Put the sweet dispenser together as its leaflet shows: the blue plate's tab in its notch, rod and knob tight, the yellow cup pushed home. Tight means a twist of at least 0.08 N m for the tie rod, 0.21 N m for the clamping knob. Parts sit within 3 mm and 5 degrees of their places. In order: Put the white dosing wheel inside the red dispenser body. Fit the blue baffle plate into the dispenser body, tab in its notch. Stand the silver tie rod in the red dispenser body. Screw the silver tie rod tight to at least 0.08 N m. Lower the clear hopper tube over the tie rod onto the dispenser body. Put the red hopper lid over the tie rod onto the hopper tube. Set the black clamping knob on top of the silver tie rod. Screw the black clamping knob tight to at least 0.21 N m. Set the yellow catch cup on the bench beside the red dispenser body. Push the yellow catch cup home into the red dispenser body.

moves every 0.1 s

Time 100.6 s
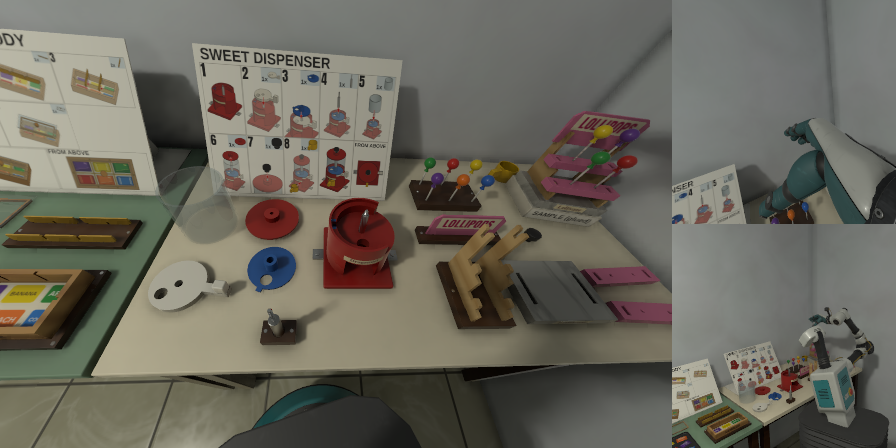C550 R575487313454554570562462569096t515488623i521606624m504606625r487607622l472604602e627529233

R498497499
R498495498e501502505
R499491497e501498504
R499485496501500500500e502492504
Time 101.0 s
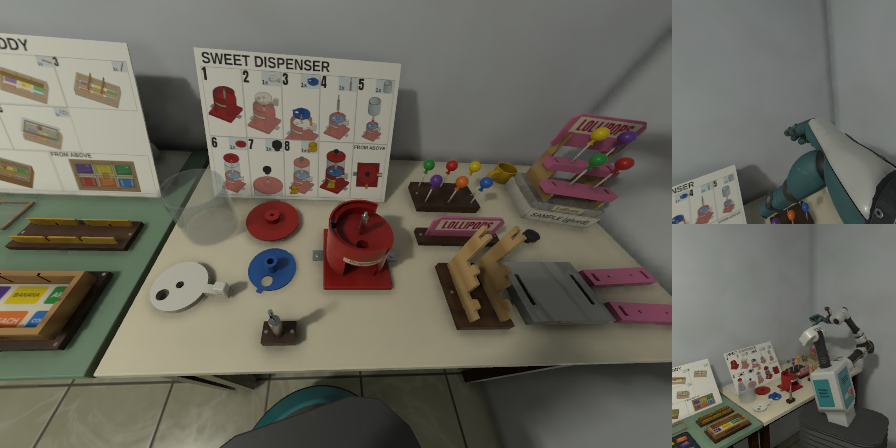C550 R575487313454554570562462569096t515488623i521606624m504606625r487607622l472604602e627530234

R499479496e502486504
R498474497e502479501
R498470498e502470493
R497468498e500462483
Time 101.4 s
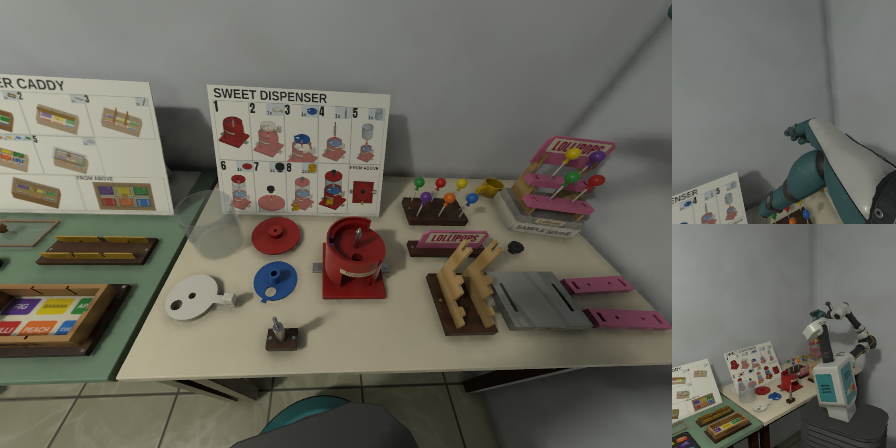C547 R573489318453553571561462569096t515488623i521606624m504606625r487607622l472604602e626531237

R498469499e500464485
R498472499e501471493
R498476500e503480503
R498476500e503480503
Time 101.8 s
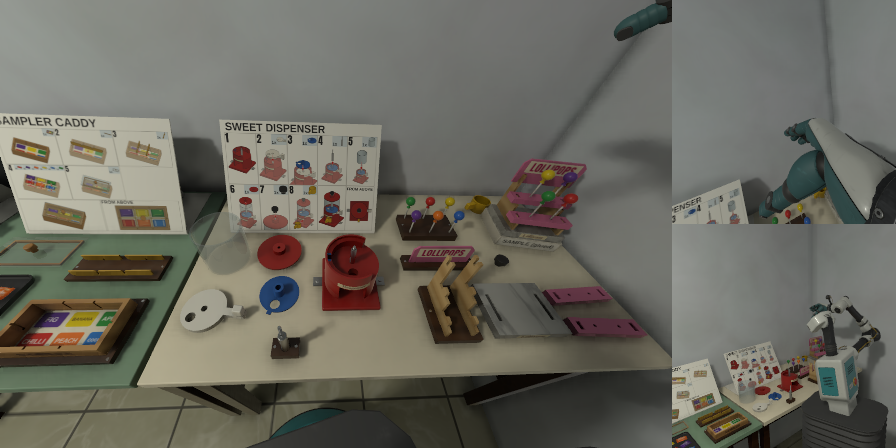C544 R571490324453553570561462569096t515488623i521606624m504606625r487607622l472604602e625529237

R498475500e503477501
R497474500e502474498
R497474500e502474497
R497473500e501473496
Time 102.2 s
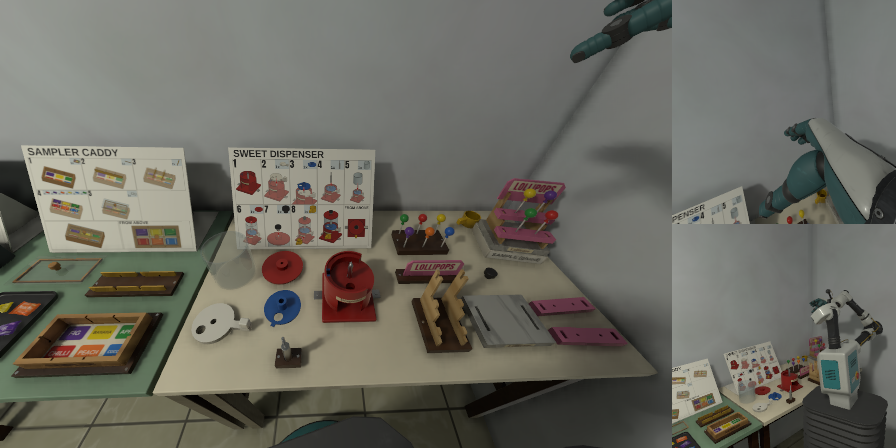C541 R569493330453553570561462570096t515488623i521606624m504606625r487607622l472604602e624529240

R498474500e501474497
R498474501e501473496
R498476501e502477499
R497476501e502477499
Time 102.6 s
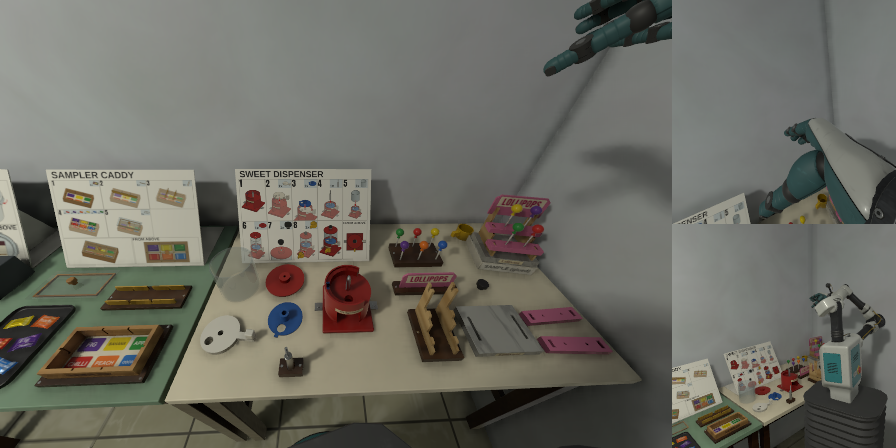C539 R568494334453553570561462570096t515488623i521606624m504606625r487607622l472604602e622527241

R497476501e502478500
R498475501e501474498
R498476501e502477500
R497477502e502478501
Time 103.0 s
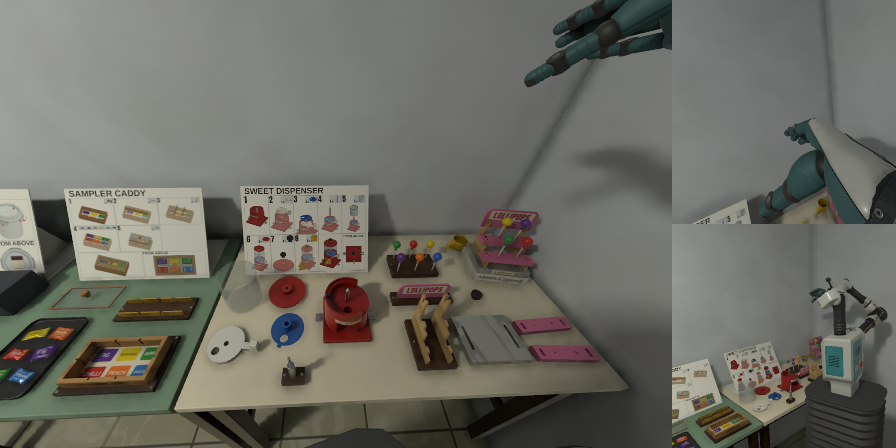C537 R567495338453553570561462570096t515488623i521606624m504606625r487607622l472604602e621526242

R497477502e501476500
R497477502e501477499
R497478501e501480501
R497481501e504486507
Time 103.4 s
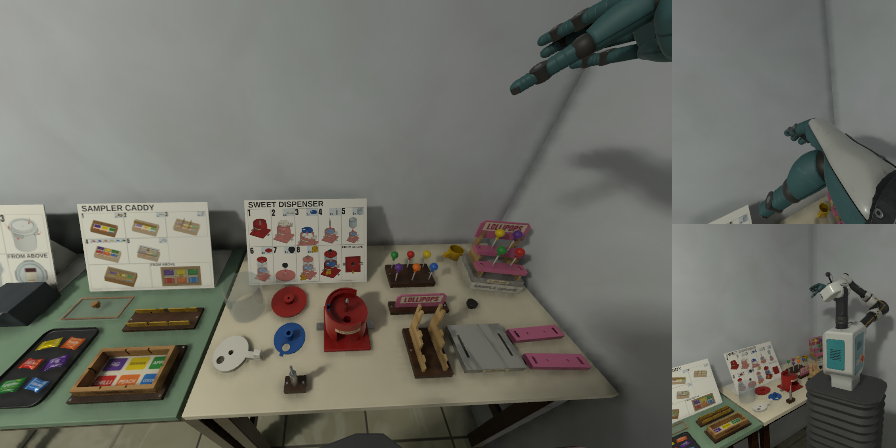C536 R566496341453553570561462570096t515488623i521606624m504606625r487607622l472604602e620524243

R498486502499500500500e506495514
R498492503e505500513
hold
hold
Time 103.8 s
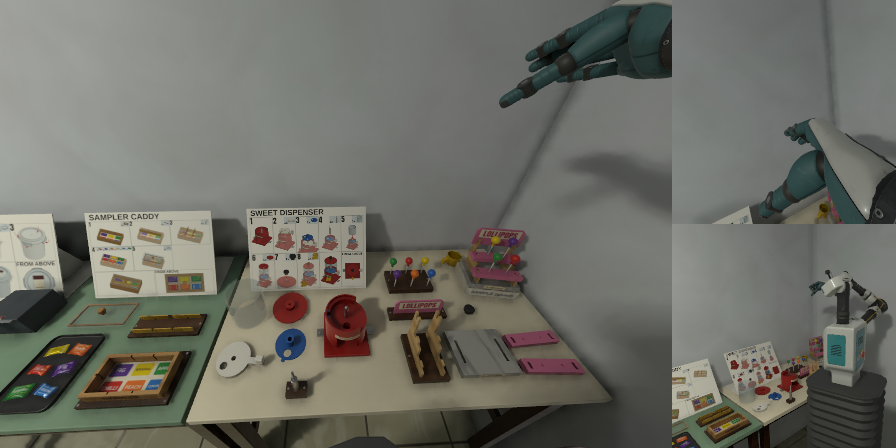C536 R566499343453554570561463570096t515488623i521606624m504606625r487607622l472604602e621527247

hold
hold
hold
hold
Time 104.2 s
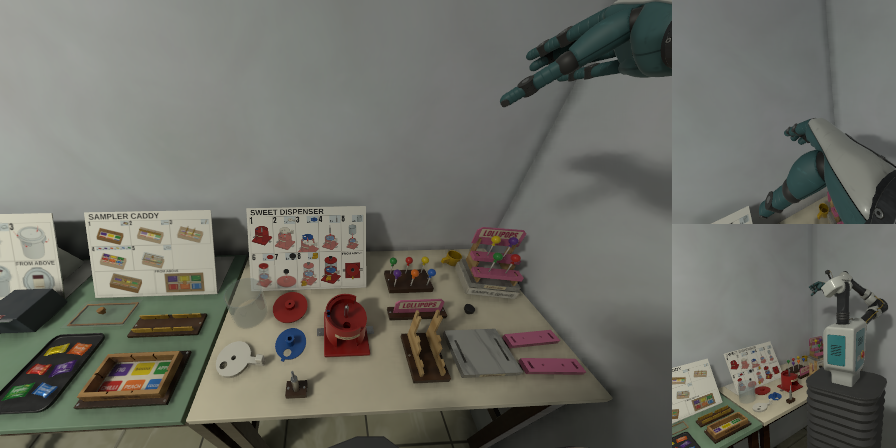C536 R566499343453554570561463570096t515488623i521606624m504606625r487607622l472604602e621526247

B495503505
B486510514
B475517524
B466523533
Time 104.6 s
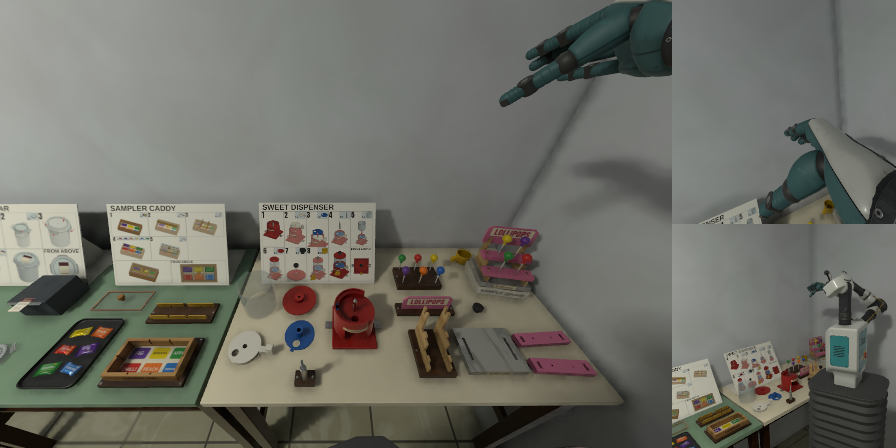C536 R565499342453554569561463570096t515488623i521606624m504606625r487607622l472604602e621525244

B459527540
B453530545
B451531547
B453530546
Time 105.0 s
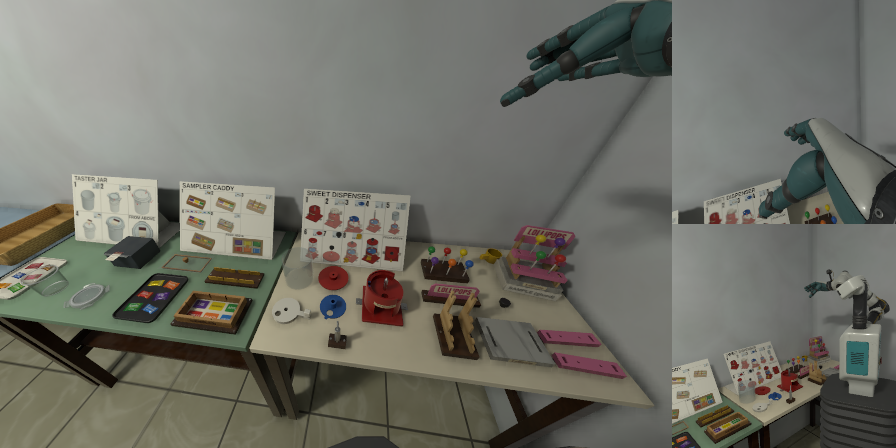C536 R566499343453554570561462570096t515488623i521606624m504606625r487607622l472604602e623526247

B457527542
B464524536
B472519528
B482512518
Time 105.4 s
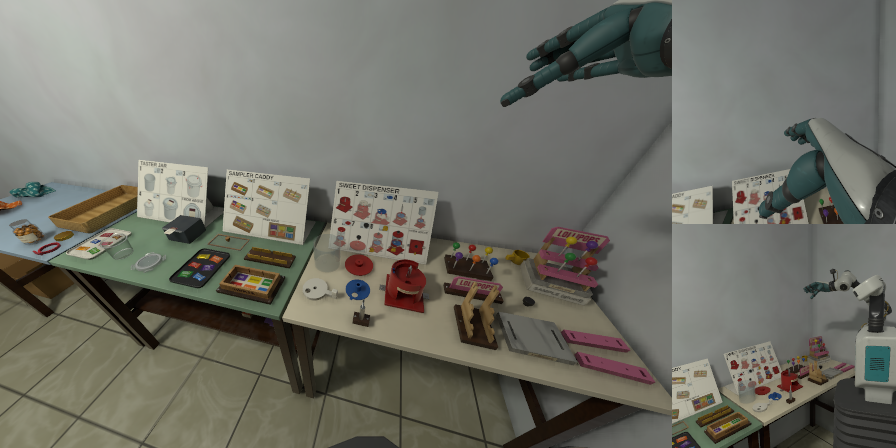C535 R566498343453554570561462570096t515488623i521606624m504606625r487607622l472604602e622527249

B491505508
hold
hold
hold
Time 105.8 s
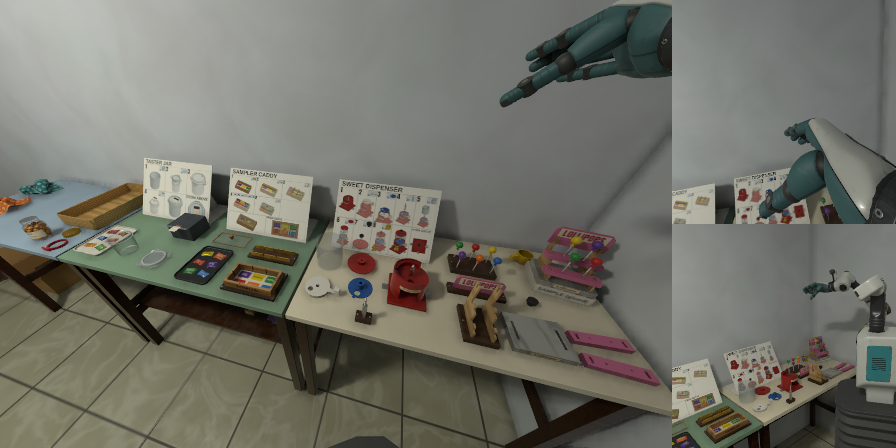C536 R566499343453554570561463570096t515488623i521606624m504606625r487607622l472604602e621527247

hold
hold
hold
hold
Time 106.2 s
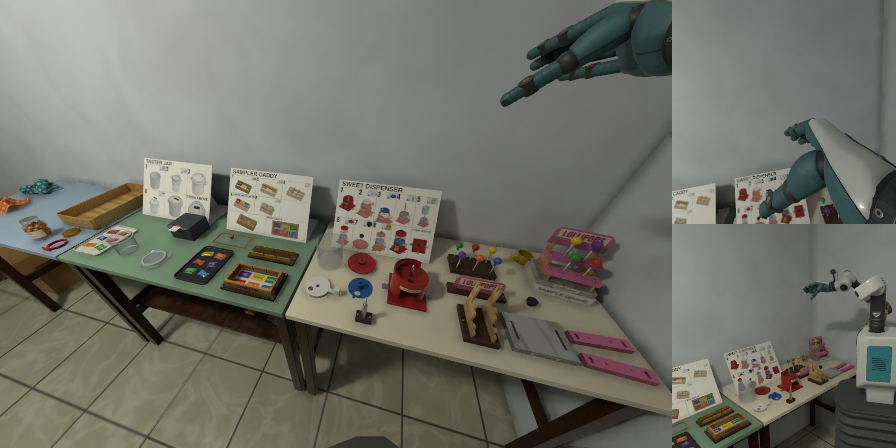C536 R566498342453554570561462570096t515488623i521606624m504606625r487607622l472604602e621526247

hold
hold
hold
hold
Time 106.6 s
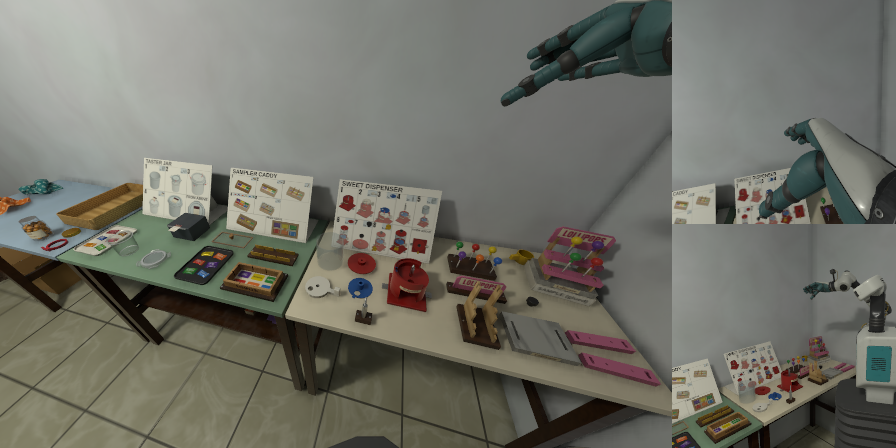C536 R566499343453554570561463570096t515488623i521606624m504606625r487607622l472604602e621526247

R496498500
R495498501500499501500
R493498502500498503500
R491497502499496505500
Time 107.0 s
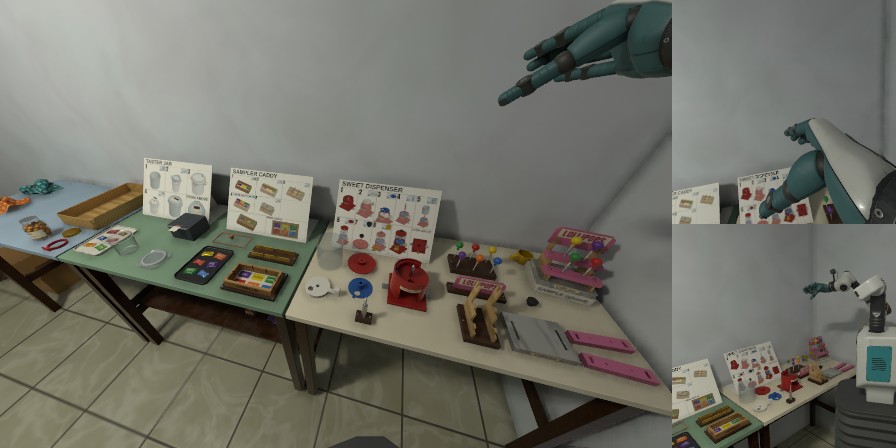C536 R565499343451553569561464571096t515488623i521606624m504606625r487607622l472604602e621527247

R488497502499494507500
R486496502499493509500
R483495502499492511500
R481494501499491513500
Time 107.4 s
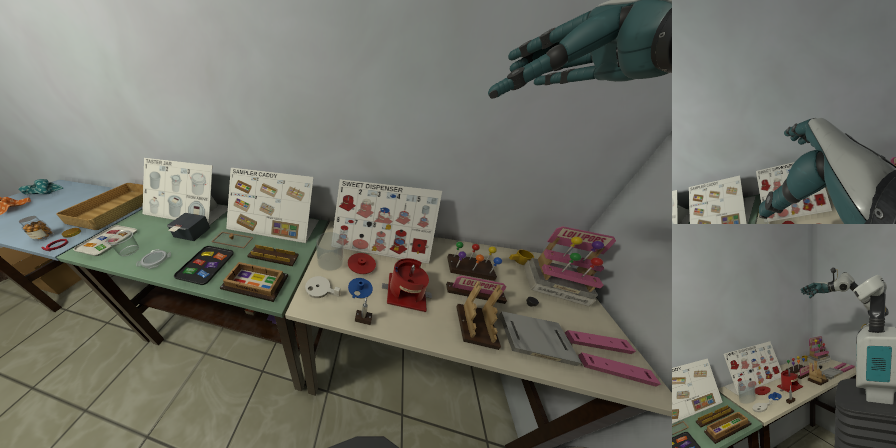C536 R559498343437546563557473577096t515488623i521606624m504606625r487607622l472604602e622530251

R479493500498489514500
R478491499498488516500
R477489499498486518500
R477487498497485520500
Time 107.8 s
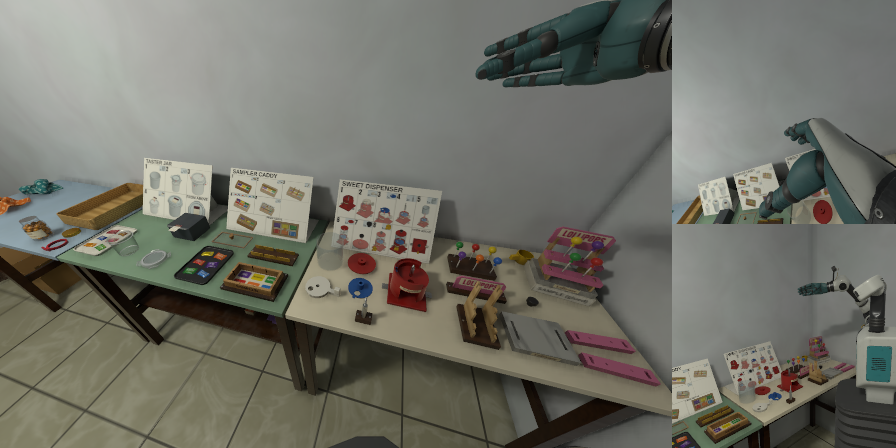C536 R551494341418531549547487587096t515488623i521606624m504606625r487607622l472604602e622535258

R477484497496484522500
R477481496496483524500
R479478494496482526500
R482476493495481527500e492528535
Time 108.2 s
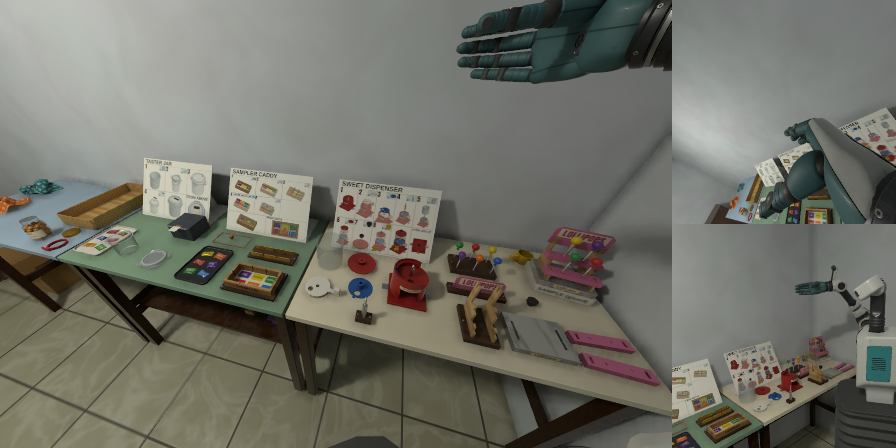C536 R543487338404503527527505596096t515488623i521606624m504606625r487607622l472604602e621544269

R484474494493479528500e490524530
R489471494492478529500e488522529
R493468494492477531500e484526534
R498468496490477532500e482527534
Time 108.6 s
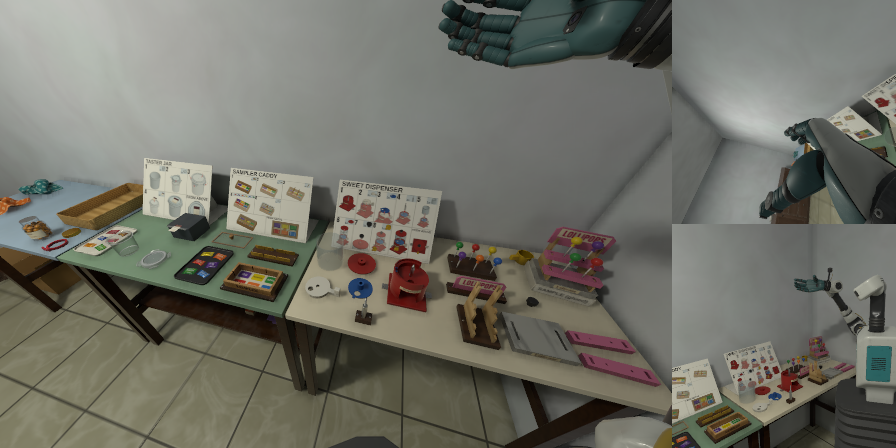C536 R540476334405470502496519598096t515488623i521606624m504606625r487607622l472604602e616554281

R504469499489476533500e479526533
R509469501488474533500
R514470505488474535500
R517471507490476536500
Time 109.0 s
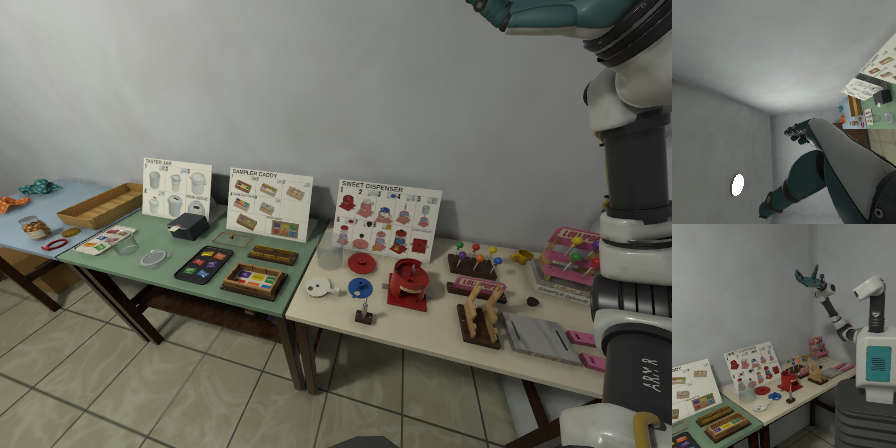C536 R545463334431430481454522586096t515488623i521606624m504606625r487607622l472604602e606564295

R518474508492483536500
R519479508494489534500
R520484508494492532500
R522490512492493531500
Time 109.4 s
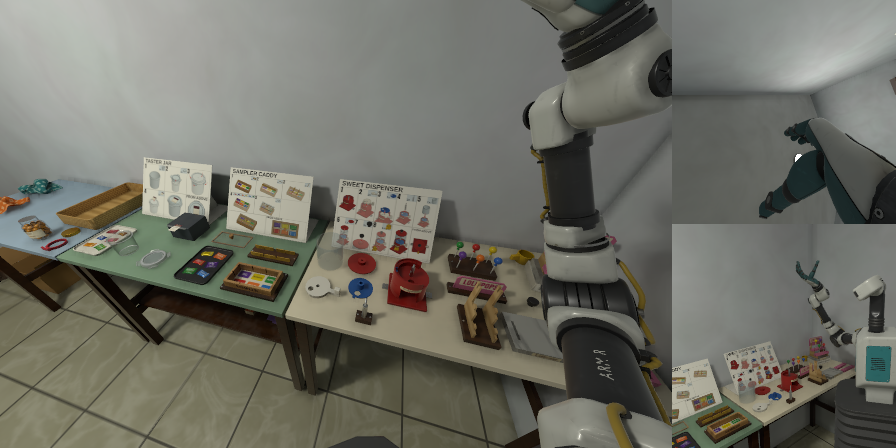C536 R556454338480404481431500572096t515488623i521606624m504606625r487607622l472604602e597572302

R524496517490494530500
R525502521488494530500
R523509525486494530500
R521516528483494530500
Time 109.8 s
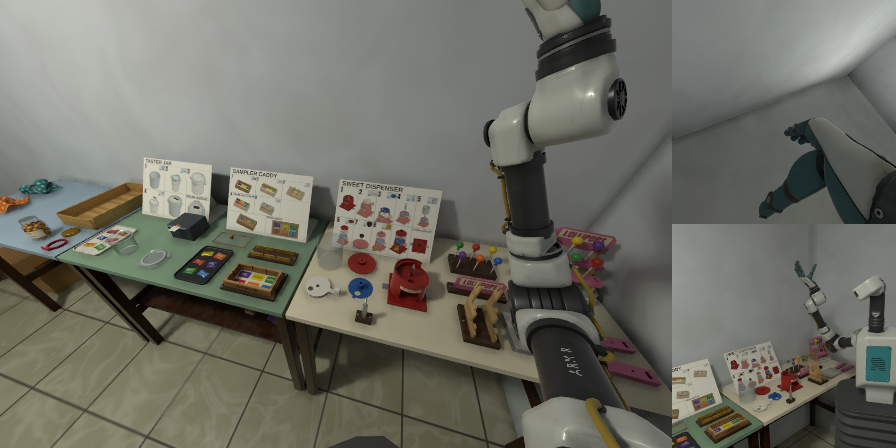C536 R569457348522402498429483568096t515488623i521606624m504606625r487607622l472604602e589579306

R518522531482494528500
R514529533480493527500
R511536534479493526500
R506542533477493524500
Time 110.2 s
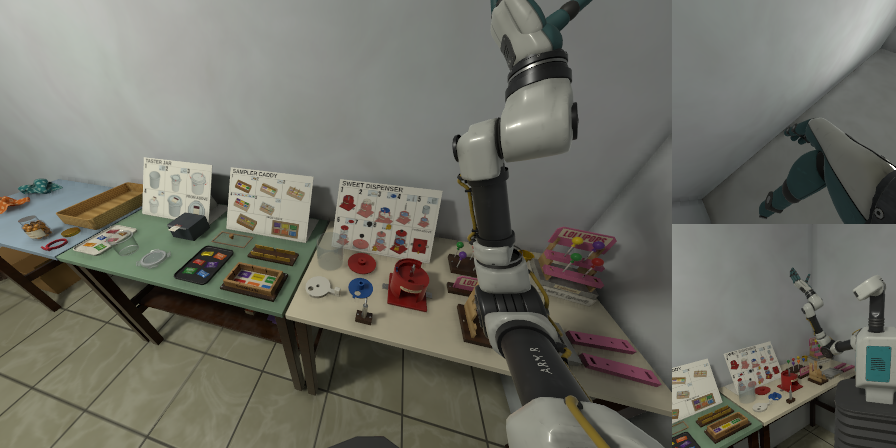C536 R576471363553420527430476568096t515488623i521606624m504606625r487607622l472604602e579587310

R501547532476493522500
R494551529475493520500
R489555527474492519500
R484557523474492517500
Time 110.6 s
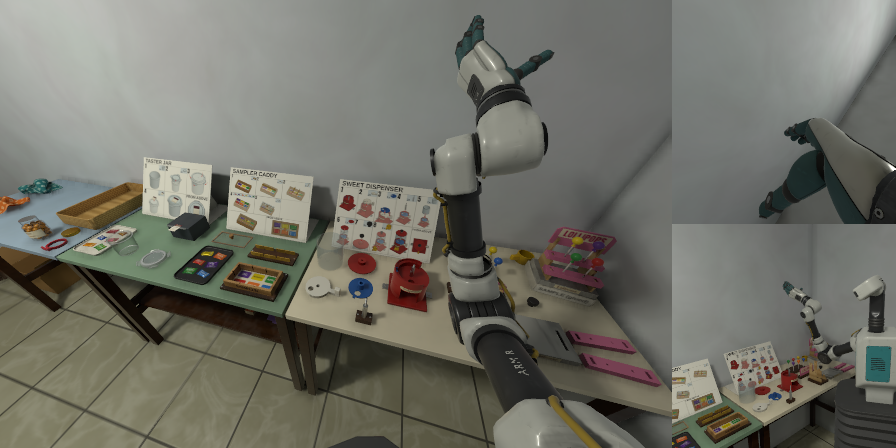C536 R575494376567451556429481568096t515488623i521606624m504606625r487607622l472604602e569593311

R479558519473492515500
R475559514473491514500
R471561511473490512500
R465568512470488511500
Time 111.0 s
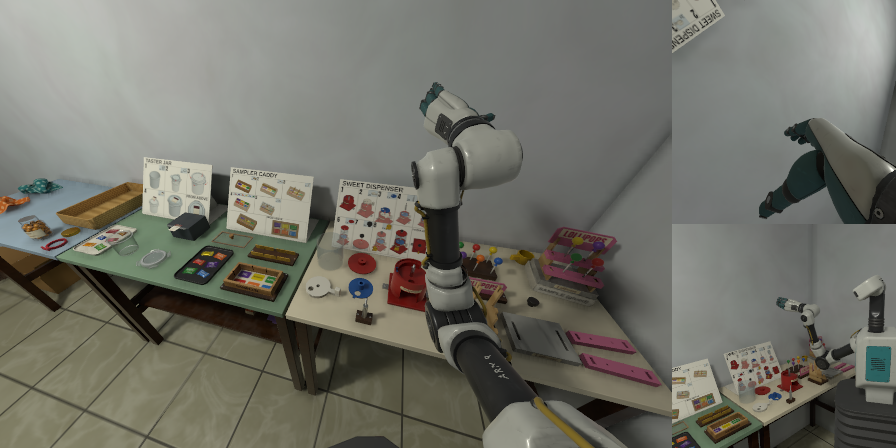C536 R565520383564487576423492564096t515488623i521606624m504606625r487607622l472604602e559598310

R454586520464484510500
R444605526459480509500
R438614524458478509500
R439608513459480512500
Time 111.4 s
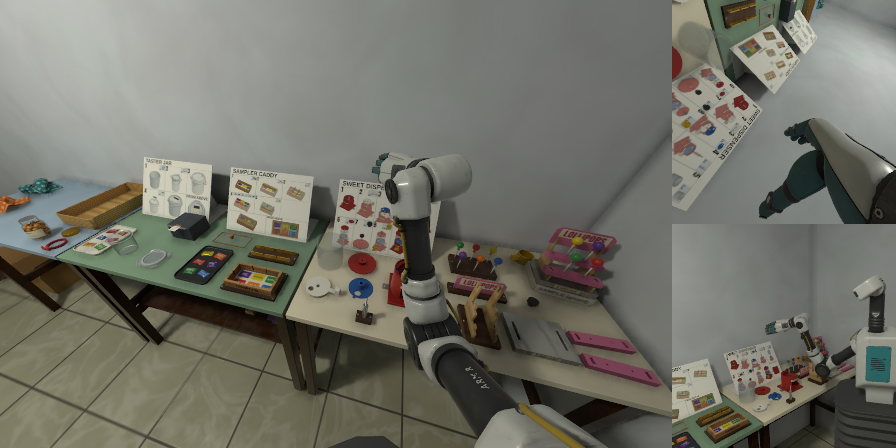C536 R542563393541539583409510540096t515488623i521606624m504606625r487607622l472604602e549606307

R444593503461485516500
R454571497464492519500
R463549495468498519500
R469535493470502517500
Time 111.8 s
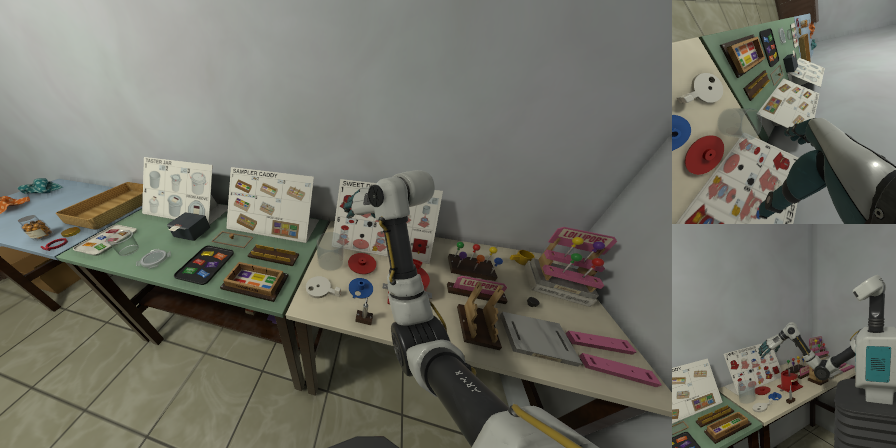C536 R524592391519580557404503528096t515488623i521606624m504606625r487607622l472604602e542608305

R473528492472503515500
R475525490474504513500
R477520488476503511500
R478516487478503509500
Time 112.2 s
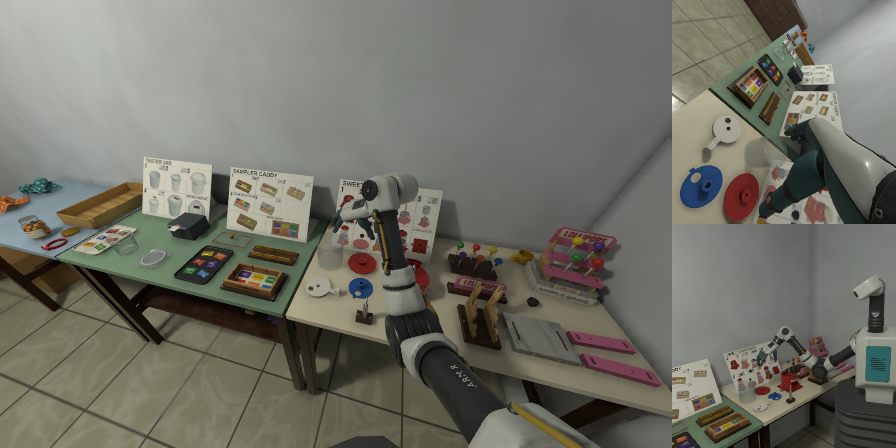C536 R514603386506597524405497532096t515488623i521606624m504606625r487607622l472604602e539605307

R481512488480503508500
R483510489482503506500
R485508489484502505500
R487506490486502504500
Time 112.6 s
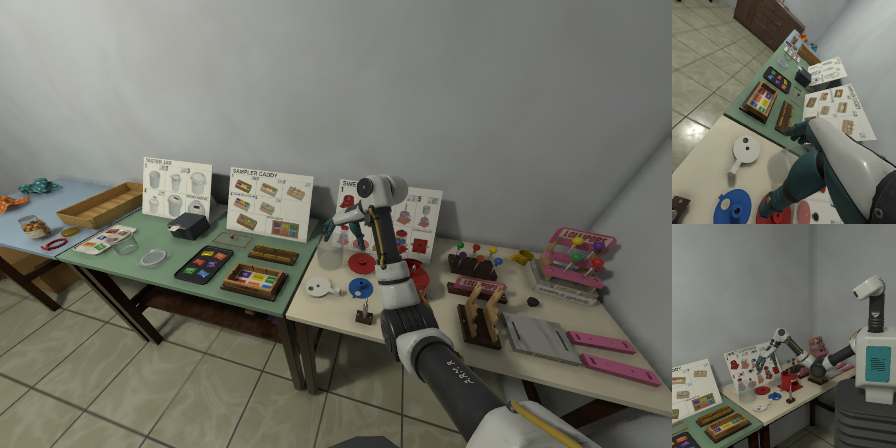C536 R507608381498600500407498536096t515488623i521606624m504606625r487607622l472604602e537603309

R490504491489502503500
R492503493491501502500
R494501494493501502500
R496500496
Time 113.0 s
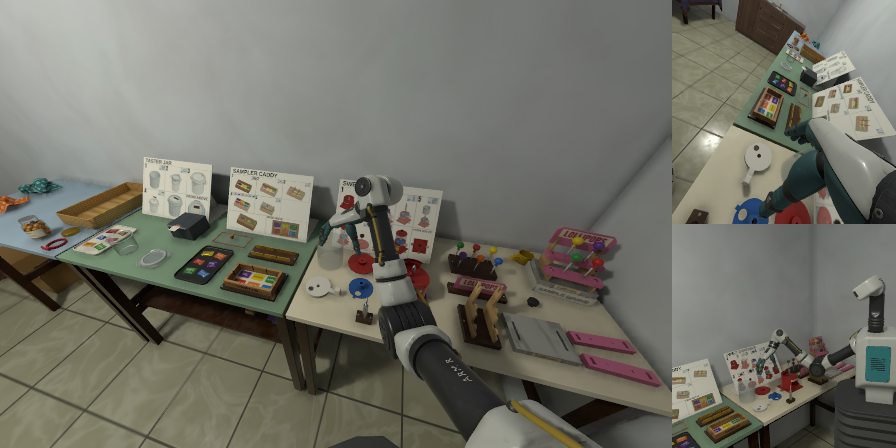C536 R504609378495599488408500538096t515488623i521606624m504606625r487607622l472604602e536602310

hold
R499499498500500500500
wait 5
R499497498
hold
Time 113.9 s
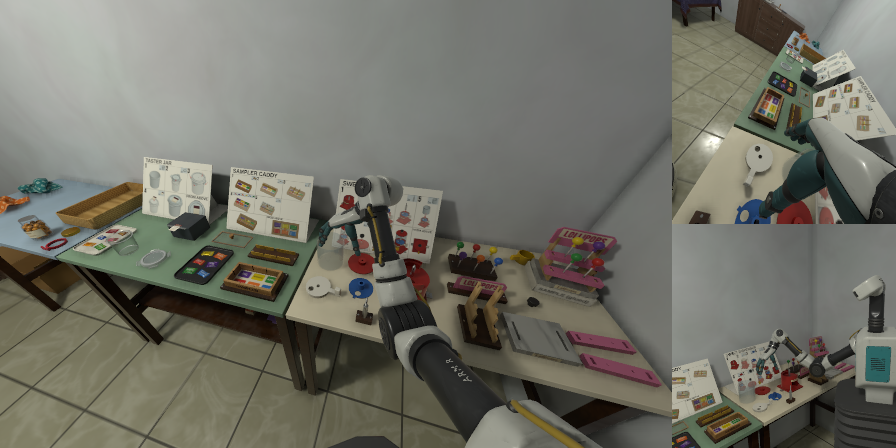C536 R504609378495599487408500538096t515488623i521606624m504606625r487607622l472604602e536602310

R499497498
hold
R499498498
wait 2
Ri498500500m500487500r500495501
Ri496500500m500461491r500472499l501485506
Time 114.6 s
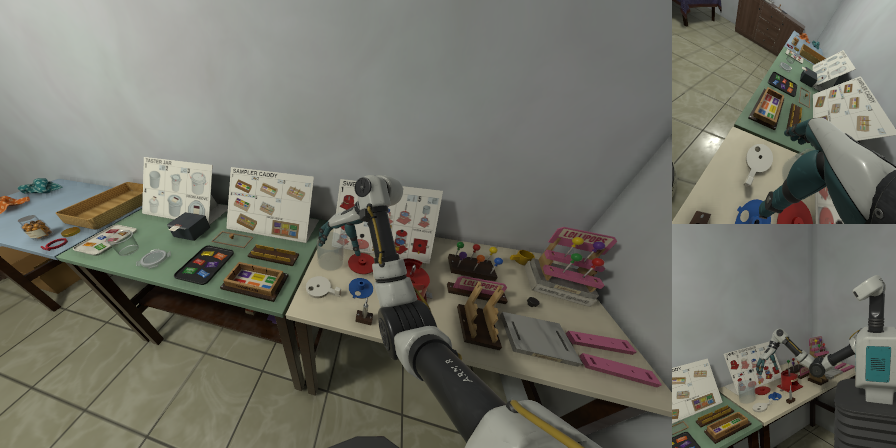C536 R504609378495599487408500538096t515488623i521606624m504603625r488606622l472604602e536602309

Ri495500500m501444468r501440477l505454502
Rm502455454r502442452l507437477
Ri498500500m502478461r505468448l506454454
Rm501495480r502494469l504483458
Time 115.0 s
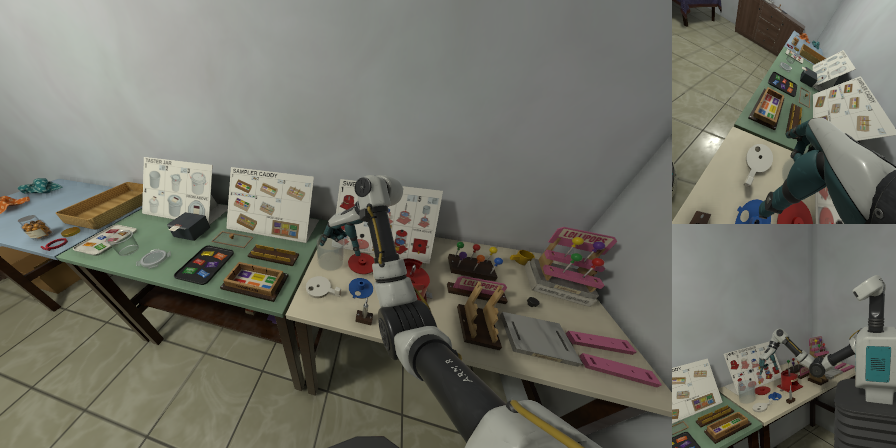C536 R504609378495599487408500538071t515488623i516604624m506544581r490540578l478539582e536602309

Rr500500489l501500481
Rl500502495
R499502499t500509501i500491501r500500499l500501497
R499513499t500512501i500489501
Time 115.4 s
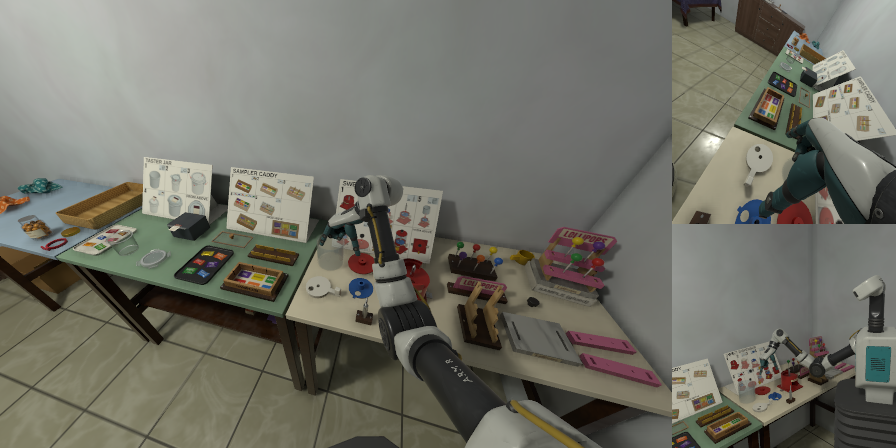C536 R504610378495599488408500538068t515490624i515603625m506544575r490540567l478539561e536602309

R499528498t500514501i500486501
R499544498t500512500i500487500
R499554498t500513500i500487500
R499558499t500513500i500488500
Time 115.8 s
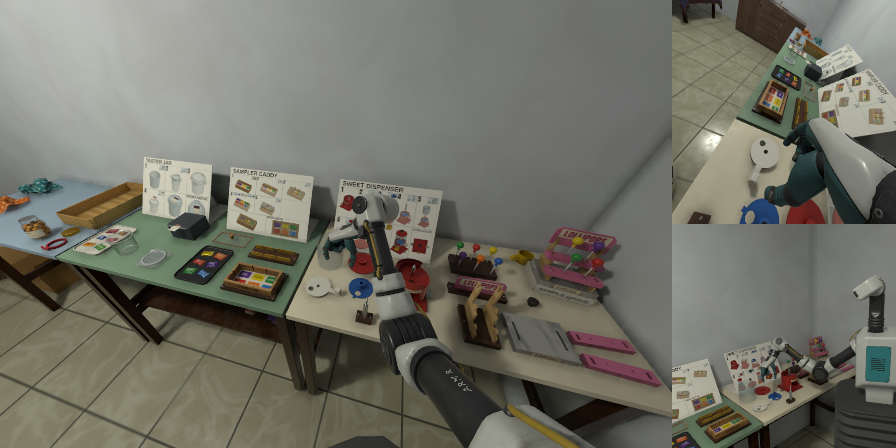C536 R504622378495599487408500538045t515505624i515586625m506544575r490540566l478539559e536608305

R499554499500501500500t500512500i500489500
R499544499t500509500i500495500
R499533498t500502500i500496500
R499524498t500502500
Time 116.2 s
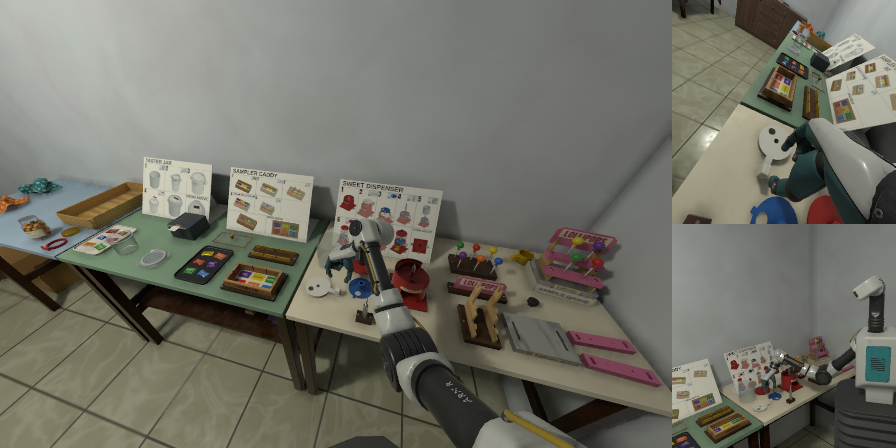C536 R504643378494599487408500539026t515519624i515575625m506544575r490540566l478539559e537612300

R500516498t500503499i500495499m500500499r500500499
R500507499t500501500i500499500r499500500
Rt500506499i500494499r500500499
Rt500499500i500501500r500500501
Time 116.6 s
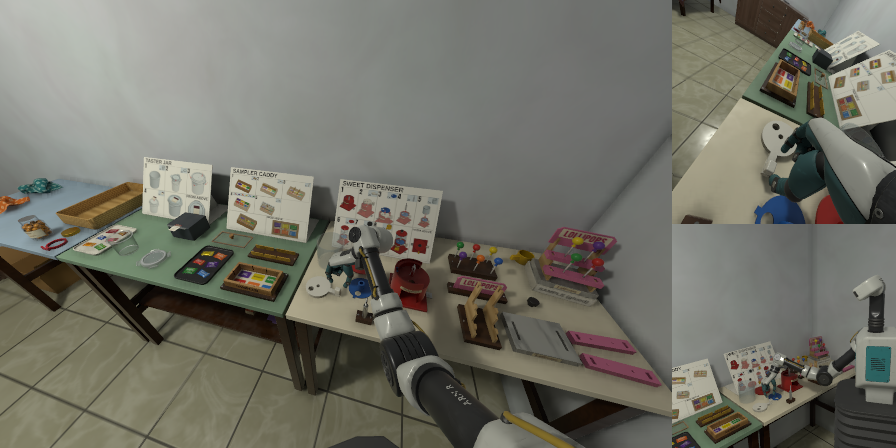C536 R504649378494599487408500539021t515521624i516572625m506544574r490540566l478539559e537613299

Rt500499500m500500501r500500501
R499499499t500501501i500499501r500500501
R499507498t500504501i499497501r500500499
R498516496500499500500t500505500r500500499
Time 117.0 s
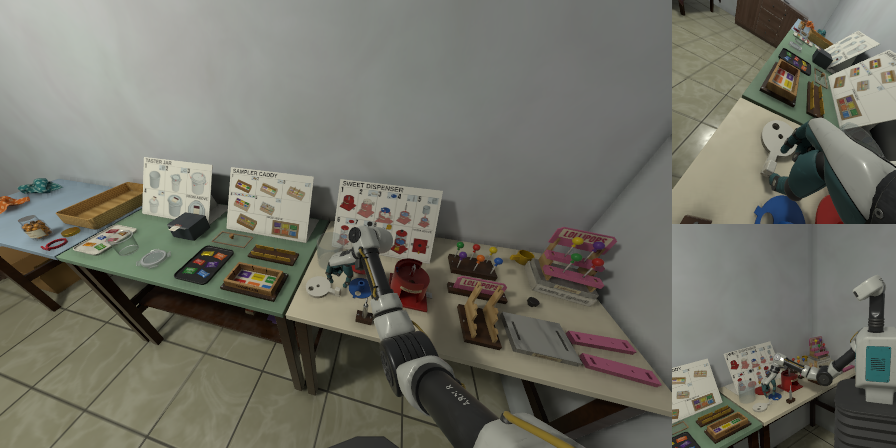C536 R504650378494599487408500539019t515523625i515570626m506544574r490540566l478539559e537613299

R498521495t500506500i500494500
R498519497t500505500i500493500
R499512498t499505500i500493500
Rt499505500i500493500
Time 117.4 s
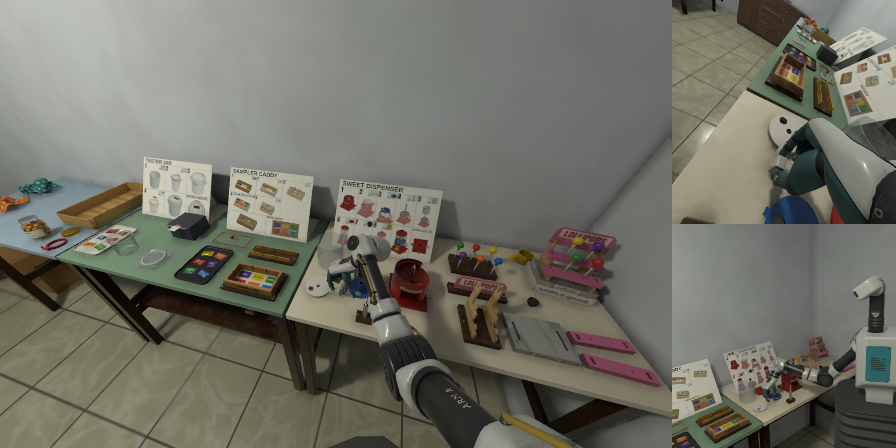C536 R503658377494599487408500538009t515529625i515563626m506544575r490540566l478539559e536614298

Rt500505500i501493500
Rt501512496i502487495m500500499
Rt503528488i505472486m500500497r500500497l501500498
Rt506542478i509461476
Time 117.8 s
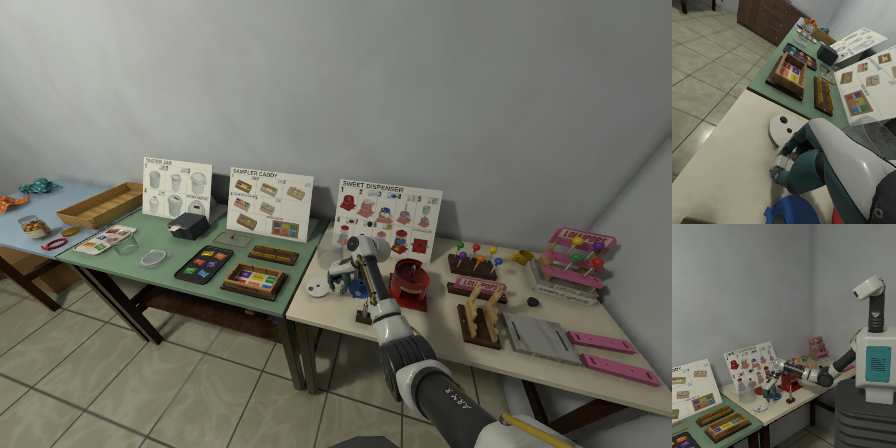C536 R503658377494599487408500538006t515531625i515560626m506544574r490540566l478539559e536615298

Rt506542478i508461476m500500497r500500497l501501497
Ri507460476m500500497r500500497
Rt507541478m500500497r500500497l500500498
Rm500500497r500500497l500500498
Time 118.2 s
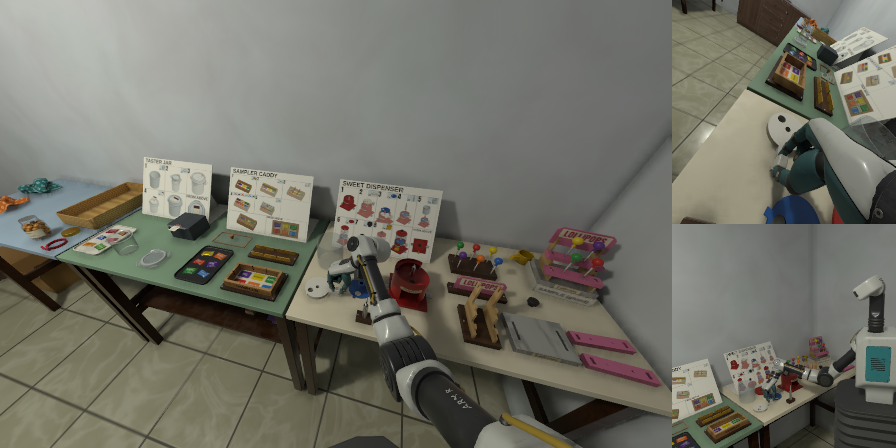C536 R503658377494599487408500538004t514533624i516560625m506544570r490540561l479540556e536615298

Ri508460475m500500497r500500497l500500498
hold
Rm500500497r500501498l500501498
hold
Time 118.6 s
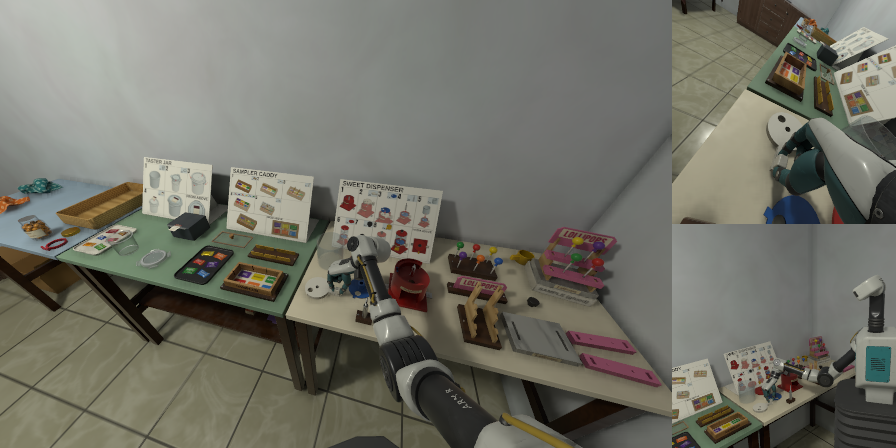C536 R503658377494599487408500538004t514533624i516560625m506544566r490540558l478541553e536615298

Rm500500497r500501498l500501498
R500494499
R500484499
R500474499m500501499r499502499
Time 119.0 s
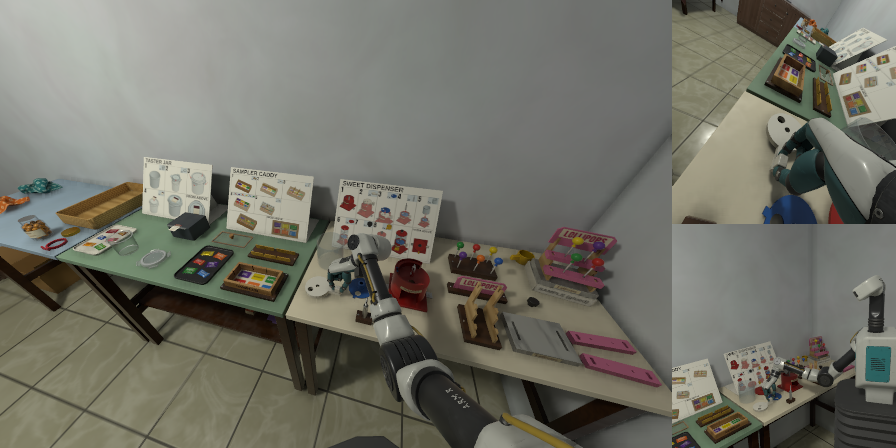C536 R503655377494599487408500538004t514533624i516561625m506544563r490541557l478541551e536615298

R501469499
R508467499
R523468499
R540469499500499500500
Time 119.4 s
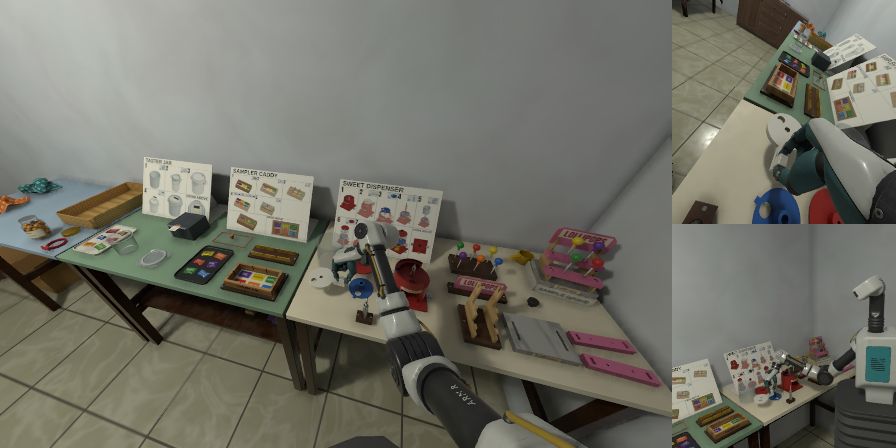C536 R507644377495599487408500538005t514533624i516561625m506545563r490543556l478542551e540613299

R553469498
R559469498500498500500
R563470498500497500500
R563472498t508539479i509459475
